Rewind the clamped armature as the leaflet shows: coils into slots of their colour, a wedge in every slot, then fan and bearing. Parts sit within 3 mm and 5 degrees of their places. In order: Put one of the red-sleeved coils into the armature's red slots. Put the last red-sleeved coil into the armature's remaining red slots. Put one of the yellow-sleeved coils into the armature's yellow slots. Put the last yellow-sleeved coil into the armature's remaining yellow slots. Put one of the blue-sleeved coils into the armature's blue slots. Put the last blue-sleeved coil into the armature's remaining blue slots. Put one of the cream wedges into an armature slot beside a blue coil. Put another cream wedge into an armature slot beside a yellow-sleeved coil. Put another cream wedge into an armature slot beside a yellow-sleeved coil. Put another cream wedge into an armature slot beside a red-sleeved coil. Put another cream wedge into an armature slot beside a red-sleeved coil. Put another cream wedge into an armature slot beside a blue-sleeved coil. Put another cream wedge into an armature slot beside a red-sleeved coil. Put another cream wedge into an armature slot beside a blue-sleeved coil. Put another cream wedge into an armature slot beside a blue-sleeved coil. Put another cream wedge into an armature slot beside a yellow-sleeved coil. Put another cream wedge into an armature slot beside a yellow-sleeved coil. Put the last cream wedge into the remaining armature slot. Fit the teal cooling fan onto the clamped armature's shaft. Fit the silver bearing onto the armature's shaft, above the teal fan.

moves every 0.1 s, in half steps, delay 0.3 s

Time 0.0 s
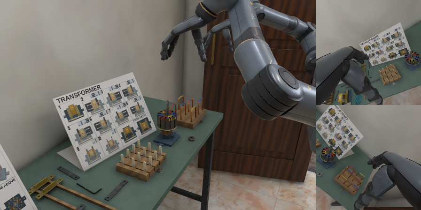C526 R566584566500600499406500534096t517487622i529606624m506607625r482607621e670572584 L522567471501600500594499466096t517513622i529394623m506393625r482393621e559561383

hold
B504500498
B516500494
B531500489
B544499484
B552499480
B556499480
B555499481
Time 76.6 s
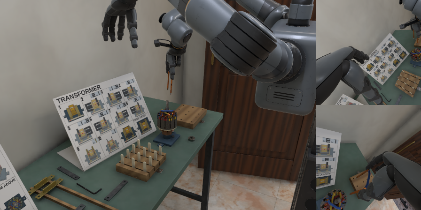C526 R514605543499600499484500599039t517509624i527585626m506545565r487541558e578520573 L476552462500600500556500417096t517513622i529394623m506393625r482393621e540534375

R493510479500424500500
R492514481500426500500
R492522481500426500500e528514529
R493532483500428500500
R496548487500444500500
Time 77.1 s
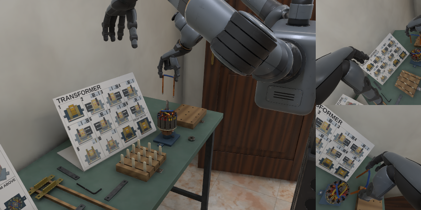C526 R512607537500600499423500563039t517509624i527585626m506545565r487541558e587520581 L476552462500600500556500417096t517513622i529394623m506393625r482393621e540534375

R495558491498462501500
R496552495497482499500
R499536498
R501518502500500500500
hold
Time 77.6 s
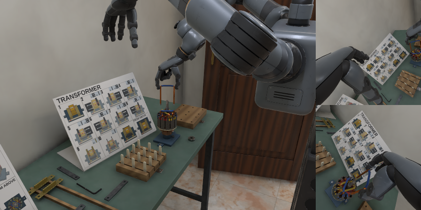C526 R510618533500600500401500510039t517509624i527585626m506545565r487541558e589526587 L476552462500600500556500417096t517513622i529394623m506393625r482393621e540534375

hold
hold
R501502497503500501500
R501504496504500501500
R501504496
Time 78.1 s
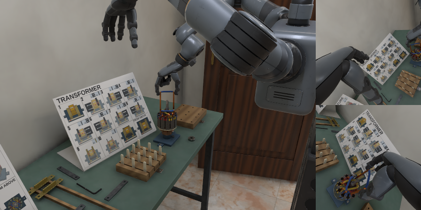C526 R510623533501600500400501508039t517509624i527585626m506545565r487541558e588529587 L476552462500600500556500417096t517513622i529394623m506393625r482393621e540534375

R501506497
R502510499
R500512500
R500510500
R500508500
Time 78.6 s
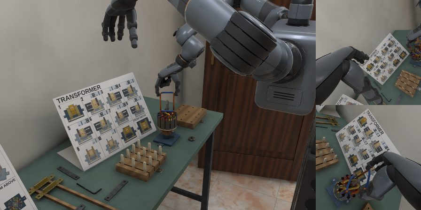C526 R510624532500600502400500508039t517509624i527585626m506545565r487541558e586529586 L476552462500600500556500417096t517513622i529394623m506393625r482393621e540534375

R500506500
hold
hold
hold
R500508500
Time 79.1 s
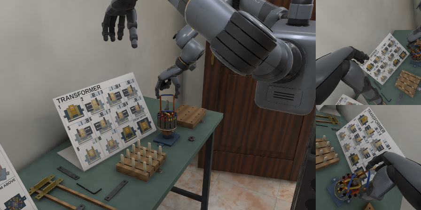C526 R510626532500600502400500508039t517509624i527585626m506545565r487541558e585530586 L476552462500600500556500417096t517513622i529394623m506393625r482393621e540534375

R500516500
R502526499
R500532500
R500534500
R500534500
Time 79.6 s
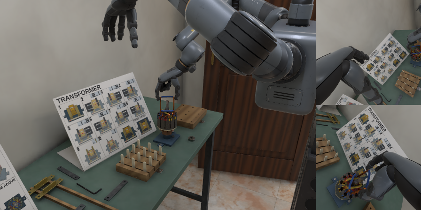C526 R510629532500600502400500508039t517509624i527585626m506545565r487541558e584531586 L476552462500600500556500417096t517513622i529394623m506393625r482393621e540534375

R500532500e486514494
R502528499
R500522500
R500518500
R502512499
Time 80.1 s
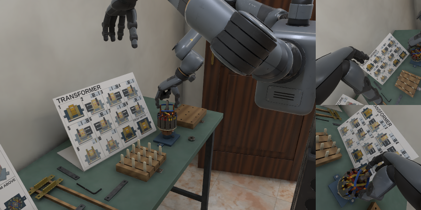C526 R510638532500600502400500508039t517509624i527585626m506545565r487541558e581536585 L476552462500600500556500417096t517513622i529394623m506393625r482393621e540534375

R502508499
hold
hold
hold
R501498502t501502500i500498500
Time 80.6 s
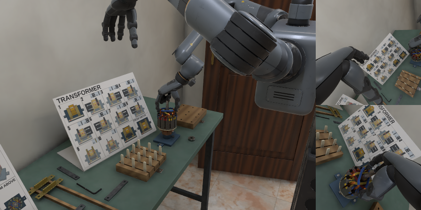C526 R510642532500600501400500508039t517509624i527585626m506545565r487541558e579539585 L476552462500600500556500417096t517513622i529394623m506393625r482393621e540534375

Rt499500500i500499500
R500498500t500499500i500501500
Rt500498500i500502500
Rt500498500i500503500
R500496500t500497500i500503500
R500482500t500497500m500500501r500500501
R501462502t500496500i500502500m500499505r500499504
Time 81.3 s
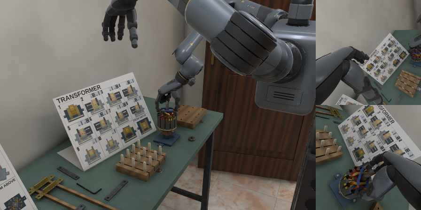C526 R510642532500600502400500508041t516507624i527586626m506545565r487541558e579539585 L476552462500600500556500417096t517513622i529394623m506393625r482393621e540534375

R504430505500502500500i500502500m500500506r500499506
R509406514500504500500m500500506r500500506
R524410543500508500500t500498500m500500504r500500504
R538428576500514500500m500500503
R549450596497518499500m500500502r500500501e606478538
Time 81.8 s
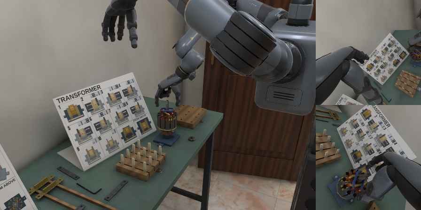C526 R510630533500600502400500509048t516502624i527590626m506544571r487540563e586531587 L476553462500600500556500417096t517513622i529394623m506393625r482393621e540534375

R552468605497518499500i500501500e609492533
R552476607499518498500
R552478607499520498500
R554476607500520500500
R554476607500520500500
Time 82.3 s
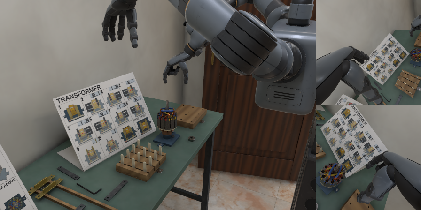C526 R520615553500600501402499521050t516501624i528591626m506544575r487540566e609526594 L476552462500600500556500417096t517513622i529394623m506393625r482393621e540534375

R554474607499520498500
R554476607499520498500
R552476607499520498500
R550476606500520500500
R546478593500518500500
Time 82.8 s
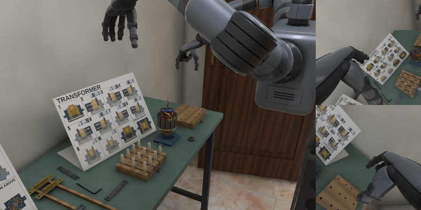C526 R535608583500600500408499539050t516501624i528591626m506544575r487540566e639532597 L476552462500600500556500417096t517513622i529394623m506393625r482393621e540534375

R539482578499516498500
R527488554500510500500
R514492533500506500500
R507496515
hold
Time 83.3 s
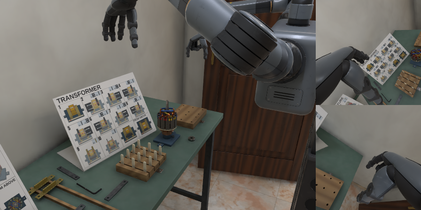C526 R548602609500600500416500555050t516501624i528591626m506544575r487540566e657539593 L476552462500600500556500417096t517513622i529394623m506393625r482393621e540534375

hold
hold
Lm500507500r500502500
Lm500533495r502520501
Lm500555474r504551488
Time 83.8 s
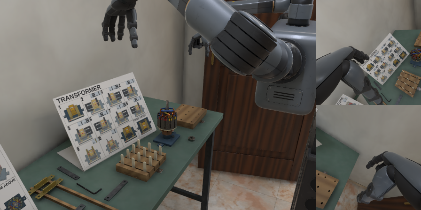C526 R550601614500600499418500557050t516501624i528591626m506544575r487540566e659540592 L476552462500600500556500417096t517513622i529394623m506393625r482393621e540534375

Li500501500m500550458r505561459
Lm500527462r503541450
hold
Lm500502493
Lm500500495r500500494
